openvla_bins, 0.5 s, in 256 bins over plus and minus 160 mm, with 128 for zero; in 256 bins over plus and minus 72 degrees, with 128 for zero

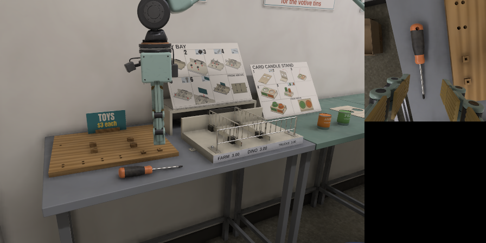R -72 34 811, 1 95 32, -11 -31 94, 60. Base. Camera 411, 0 -95 -31

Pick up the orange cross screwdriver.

79 166 114 128 110 122 87 128 128 128
